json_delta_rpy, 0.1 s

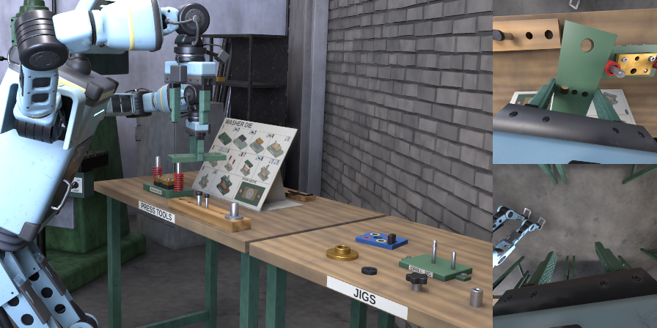R 430 -454 370, 0 -1 -100, 73 -68 1, 74. L 433 342 160, 0 1 -100, -32 95 1, 68. Base. Camera 470 -1898 514, 6 98 -17, 100 -6 2

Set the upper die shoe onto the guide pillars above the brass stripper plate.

{"left": {"position": {"x": -10.9, "y": 15.5, "z": 1.5}, "rotation": {"roll": -0.3, "pitch": 0.2, "yaw": 11.4}, "grip": 0.53}}
